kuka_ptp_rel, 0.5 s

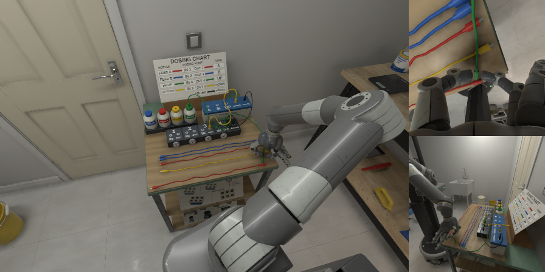R joints 85 61 42 101 137 -53 -43, 382 -424 798, -4 4 -100, -71 -71 0, 15, tips 0 -20 158, 30 121 160, 0 19 160, -30 124 157. Torso joints 801. Base. Head -28 50. Camera 8 120 1665, 57 -29 -77, -46 -89 0

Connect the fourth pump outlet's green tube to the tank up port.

PTP_REL {A1 -0.50, A2 1.31, A3 -0.98, A4 -0.42, A5 -1.94, A6 1.80, A7 0.28}
GRIP(4.3)
SET_thumb({thumb_x 0.0, thumb_y 5.5, thumb_z 0.0})
SET_index({index_x 0.0, index_y -1.4, index_z 1.4})
SET_middle({middle_x 0.0, middle_y -6.4, middle_z 0.1})
